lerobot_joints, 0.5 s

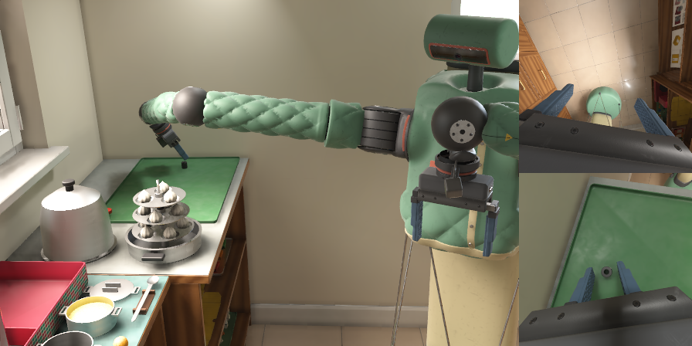R joints 109 60 95 69 -138 -75 -82, -35 -1084 59, -41 29 -87, 58 82 0, 41. L joints 112 43 -91 110 110 -97 68, 685 132 323, 0 0 -100, 0 -100 0, 110. Torso joints 529. Base. Camera 1647 388 830, -77 -52 -36, -54 84 -5
{"right_j1.pos": 109.4, "right_j2.pos": 59.8, "right_j3.pos": 95.0, "right_j4.pos": 69.0, "right_j5.pos": -138.1, "right_j6.pos": -75.3, "right_j7.pos": -82.1, "right_grip.pos": 38, "left_j1.pos": 112.0, "left_j2.pos": 42.7, "left_j3.pos": -90.9, "left_j4.pos": 109.7, "left_j5.pos": 109.9, "left_j6.pos": -97.4, "left_j7.pos": 68.3, "left_grip.pos": 100, "t1.pos": 528.7, "forward.pos": 0.0, "left.pos": 0.0, "turn_left.pos": 0.0}

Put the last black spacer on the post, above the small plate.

{"right_j1.pos": 107.3, "right_j2.pos": 60.8, "right_j3.pos": 98.6, "right_j4.pos": 68.3, "right_j5.pos": -138.5, "right_j6.pos": -73.9, "right_j7.pos": -80.9, "right_grip.pos": 38, "left_j1.pos": 112.0, "left_j2.pos": 42.7, "left_j3.pos": -90.9, "left_j4.pos": 109.7, "left_j5.pos": 109.9, "left_j6.pos": -97.4, "left_j7.pos": 68.2, "left_grip.pos": 100, "t1.pos": 528.8, "forward.pos": 0.0, "left.pos": 0.0, "turn_left.pos": 0.0}
